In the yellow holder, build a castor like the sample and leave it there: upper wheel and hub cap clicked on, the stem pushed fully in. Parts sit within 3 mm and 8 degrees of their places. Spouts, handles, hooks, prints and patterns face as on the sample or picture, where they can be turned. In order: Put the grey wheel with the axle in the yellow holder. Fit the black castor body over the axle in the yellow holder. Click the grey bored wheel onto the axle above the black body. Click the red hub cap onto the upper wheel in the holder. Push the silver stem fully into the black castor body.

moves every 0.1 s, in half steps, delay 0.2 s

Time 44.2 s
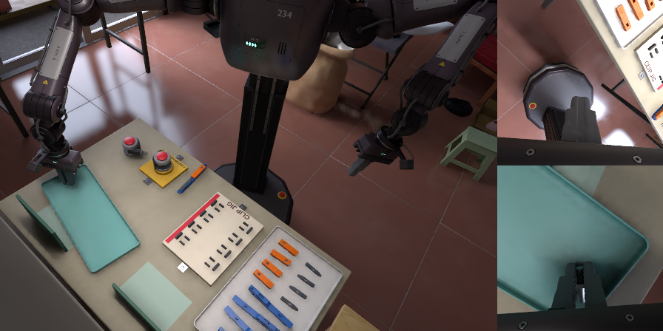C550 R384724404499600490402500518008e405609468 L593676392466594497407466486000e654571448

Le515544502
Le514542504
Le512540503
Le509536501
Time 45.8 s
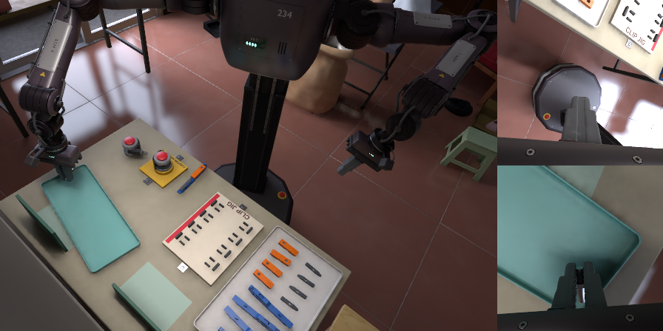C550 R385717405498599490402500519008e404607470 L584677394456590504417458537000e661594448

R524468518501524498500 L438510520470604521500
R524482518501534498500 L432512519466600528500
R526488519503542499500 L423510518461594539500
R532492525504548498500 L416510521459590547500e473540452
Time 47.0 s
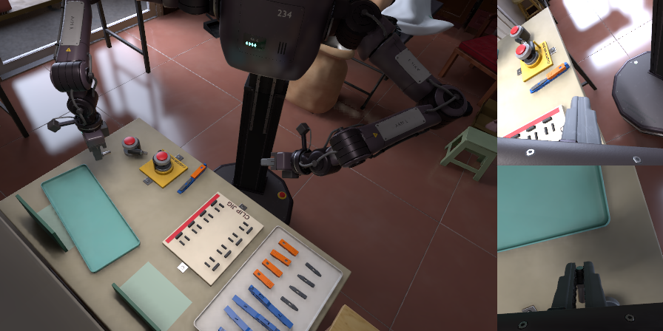C550 R407708420495600497452501588008e402604488 L530685406440563549580552532000e638624409

R548498532501548498500 L402514521452568574500
R548500532499548497500 L402514521452562574500
R548498532499548497500 L401514523451558578500
R550498534499548497500 L397514525449552581500
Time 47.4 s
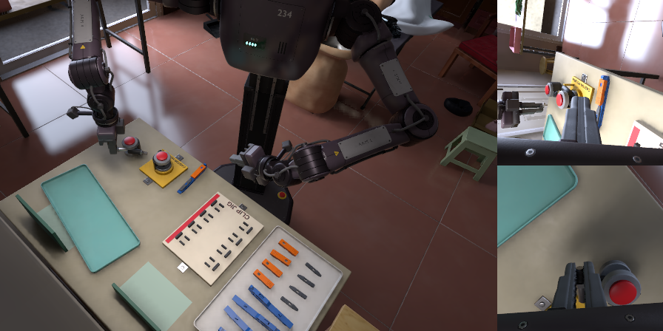C550 R417707427495600499487500599008e403604491 L507689410438548561539587471000e620633399

R550498534499548497500 L394514523449544586500
R549498531499548497500 L392514522450540591500
R549498531499548497500 L392514522452538592500e377502496
R543500529499546497500 L402512521454536589500e374496506
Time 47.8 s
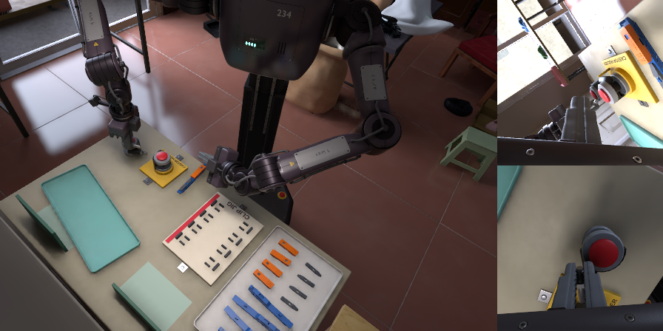C550 R428707435497600499524501597008e403604495 L483692415437533570467570437000e597636393

R533500523501544498500 L419512520456534581500
R532508520501536498500 L437516522467524560500
R532518520499522497500 L451524526483512532500
R527526517499512497500 L463530529494504513500
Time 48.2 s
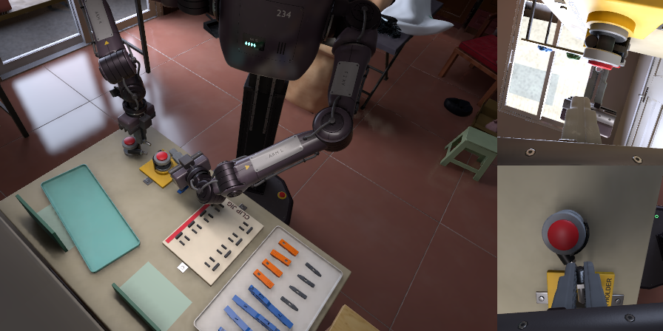C550 R436708440498600500556501583008e403605496 L462695420441519579421510439000e570636395

R515530510500506500500 L475528529
R505528503 L487526520
R502520501 L496522510
R502512501 L502514504
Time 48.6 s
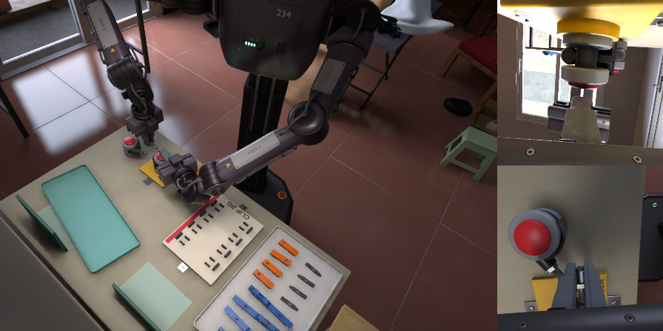C550 R440714443500600500563500578008e403606494 L454702425443517580419500442000e556640402

L503504502
L503502502
hold
hold
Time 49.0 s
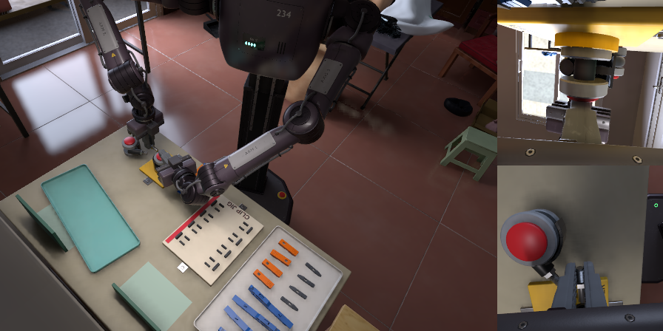C550 R440717443499600500563500578008e403607493 L453704426442516580419500442000e554641404

R505498496e498496485
R508498491501498503500
R509496489
R514498492502498501500
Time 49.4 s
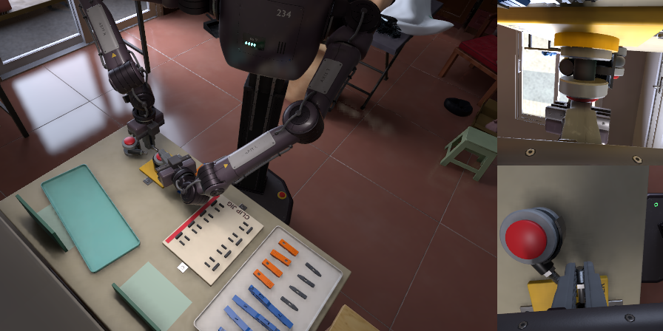C550 R441717442499600500563500578008e403606491 L453704426442516580419500442000e554641405

R515498491 L504506500
R516498489 L503514502
R521498482 L504518500
R525498478 L507522497
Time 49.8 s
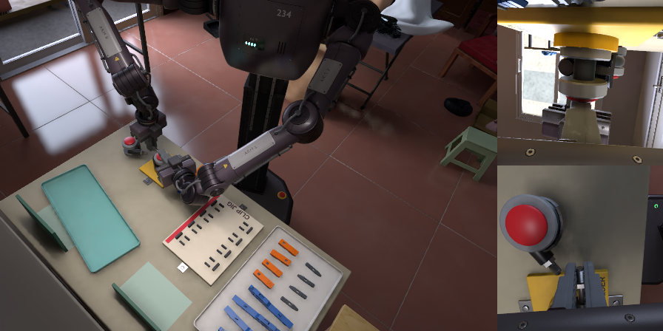C550 R443717441498600502562500579008e403607486 L453704426442516580419499442000e553641405

R531498472 L507526497
R535500470 L507530497
R539500468 L507530497495498492500
R539500468
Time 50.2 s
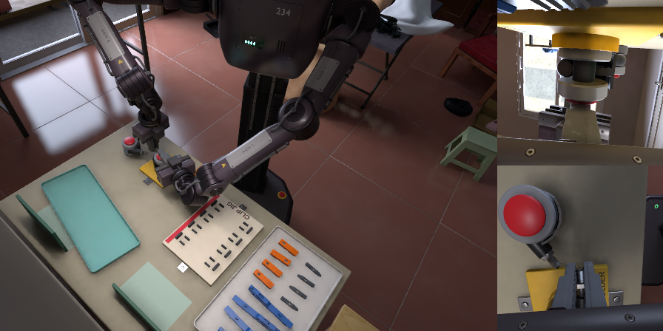C550 R445716439496600503562500578008e403607481 L453705427443513581418498442000e551642407

R536500468
hold
hold
hold
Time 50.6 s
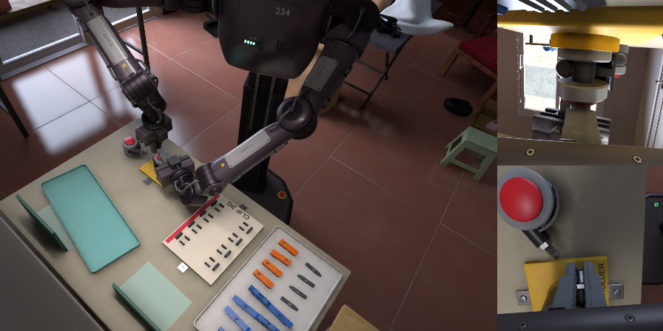C550 R447717438495600504563500578008e403608475 L452705427443512581418499442000e551643408

R532500471
R537500467
hold
L513530491
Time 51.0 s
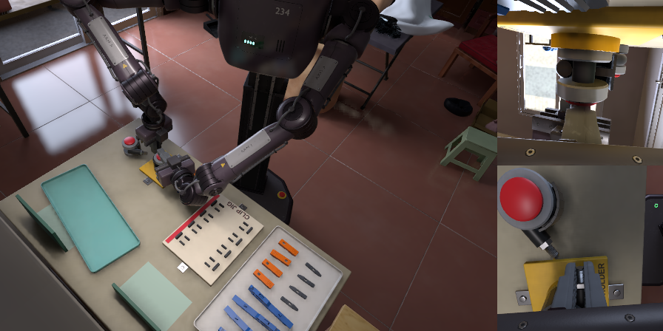C550 R447717438494600504563500578008e404609474 L452705427443512581418498442000e551643408

hold
hold
R516500486 L513522491
R497500501 L514516490
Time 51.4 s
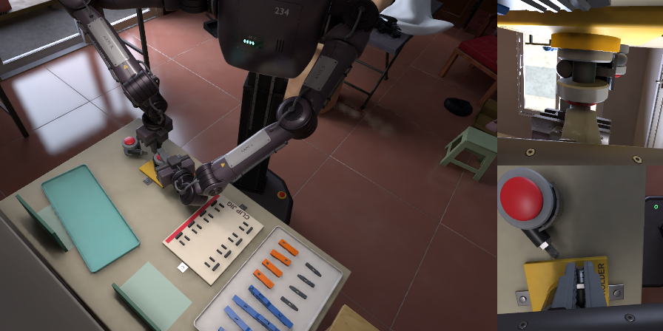C550 R447717438493600505563500578008e404609473 L452705427443512581418498442000e551643408

R492498505 L514514490
R492498505 L510514492
hold
R495498504498500499514
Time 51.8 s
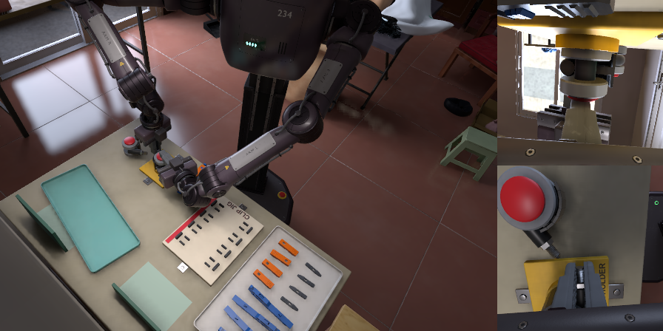C550 R447717437498600502561500579008e403608480 L454704425442514580419499441000e554642406

hold
hold
hold
R502498501
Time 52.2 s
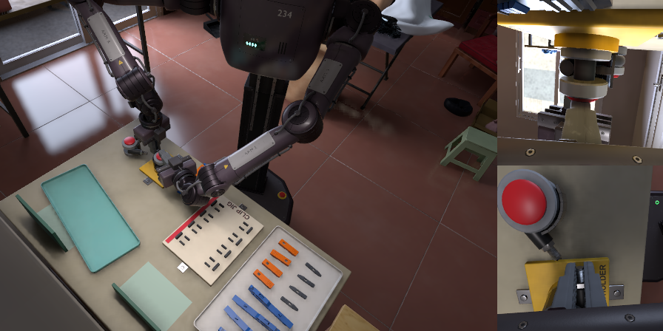C550 R446717438498600501561500579014e403608482 L453704426442515580419499442000e553642406

hold
R503496499 L507512497
R502486501 L506504499
R501470503500500500538 L506494499
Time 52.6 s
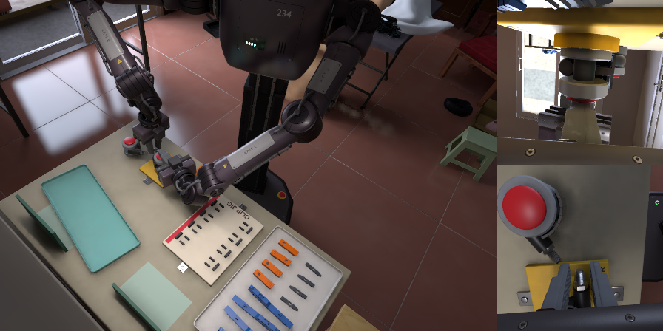C550 R445716438498600501561500579022e403608482 L453704426442515580419499442000e553642406

R500450504 L507478497
R497436508 L511462493498500499530
R494430510 L527458472
R491434511 L539462453
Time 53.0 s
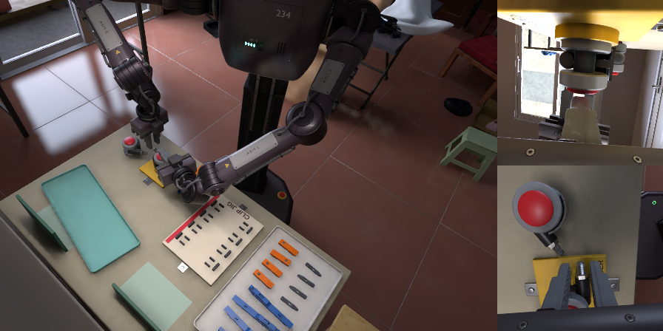C550 R445708438498600501561500579022e402606486 L454701425442517580419500441000e556640403

R495450508 L536470454
R496466507 L527480468
R498484503 L515490483
hold
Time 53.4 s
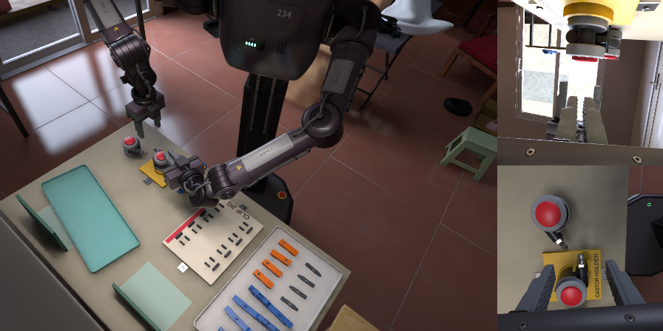C550 R443695440498600501561500579060e403603495 L461694416442517580419500441013e563635396

hold
hold
R503498502
L503498502
hold
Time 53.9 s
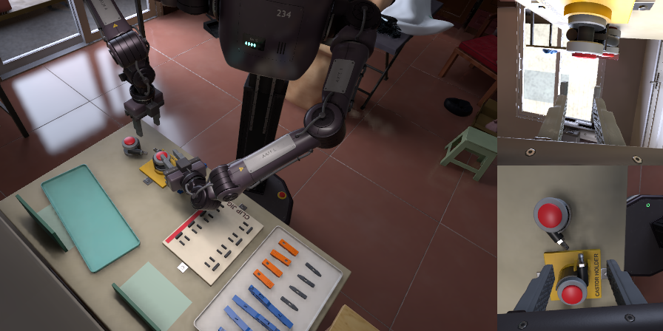C550 R443694440498600501561500579060e403603496 L462694415442517580419500441030e564634395

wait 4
L504498505
hold
hold
hold
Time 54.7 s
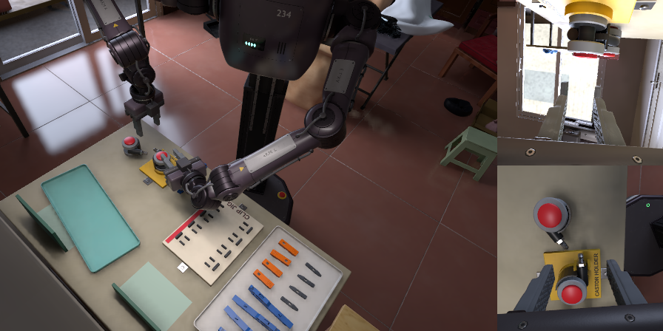C550 R443694440498600501561500579060e403603496 L462693415442517580419500442030e565634395

hold
hold
hold
hold
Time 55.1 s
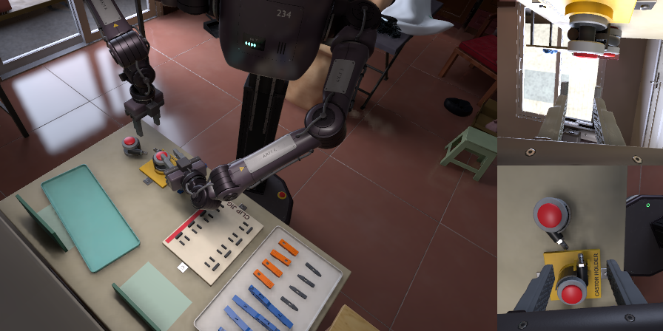C550 R443694440498600501561500579060e403603496 L462693415442517580419500441030e565634395

hold
hold
hold
hold
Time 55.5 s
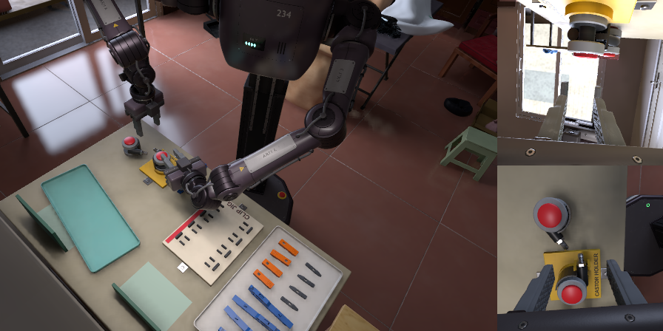C550 R443694440498600501561500579060e403603496 L462693415442517580419500441030e565634395

done
